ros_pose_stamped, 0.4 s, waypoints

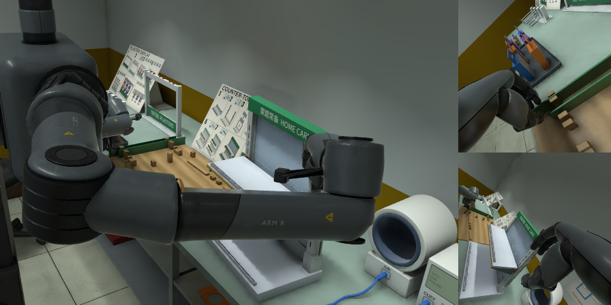R 416 -432 410, 28 41 -87, 48 73 50, 50, tips 17 13 124, 27 80 125, 6 80 125, -16 80 121. L 353 641 46, 1 1 -100, 9 -100 -1, 14, tips 17 -32 123, 25 -62 124, 6 -62 124, -14 -62 121. Base. Camera -79 -957 764, 47 78 -41, 87 -50 5
right_pose: {position: {x: 0.4157, y: -0.4321, z: 0.4103}, orientation: {x: 0.277, y: 0.926, z: 0.246, w: 0.076}}
right_gripper: {position: 0.0502}
right_thumb: {thumb_x: 0.0166, thumb_y: 0.0131, thumb_z: 0.1238}
right_index: {index_x: 0.0265, index_y: 0.0797, index_z: 0.1247}
right_middle: {middle_x: 0.0056, middle_y: 0.0800, middle_z: 0.1248}
right_ring: {ring_x: -0.0155, ring_y: 0.0798, ring_z: 0.1214}
left_pose: {position: {x: 0.3534, y: 0.6414, z: 0.0455}, orientation: {x: -0.999, y: -0.043, z: -0.004, w: 0.004}}
left_gripper: {position: 0.0139}
left_thumb: {thumb_x: 0.0170, thumb_y: -0.0316, thumb_z: 0.1234}
left_index: {index_x: 0.0248, index_y: -0.0618, index_z: 0.1244}
left_middle: {middle_x: 0.0056, middle_y: -0.0623, middle_z: 0.1245}
left_ring: {ring_x: -0.0139, ring_y: -0.0619, ring_z: 0.1209}
base: {forward: 0.0000, left: 0.0000, turn_left: 0.000}

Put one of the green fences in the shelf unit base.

right_pose: {position: {x: 0.4161, y: -0.4324, z: 0.4100}, orientation: {x: 0.277, y: 0.926, z: 0.246, w: 0.075}}
right_gripper: {position: 0.0503}
right_thumb: {thumb_x: 0.0166, thumb_y: 0.0132, thumb_z: 0.1238}
right_index: {index_x: 0.0266, index_y: 0.0798, index_z: 0.1242}
right_middle: {middle_x: 0.0056, middle_y: 0.0798, middle_z: 0.1248}
right_ring: {ring_x: -0.0151, ring_y: 0.0800, ring_z: 0.1214}
left_pose: {position: {x: 0.3534, y: 0.6415, z: 0.0364}, orientation: {x: -0.999, y: -0.043, z: -0.005, w: 0.004}}
left_gripper: {position: 0.0002}
left_thumb: {thumb_x: 0.0170, thumb_y: -0.0387, thumb_z: 0.1235}
left_index: {index_x: 0.0246, index_y: -0.0551, index_z: 0.1244}
left_middle: {middle_x: 0.0056, middle_y: -0.0537, middle_z: 0.1245}
left_ring: {ring_x: -0.0136, ring_y: -0.0538, ring_z: 0.1209}
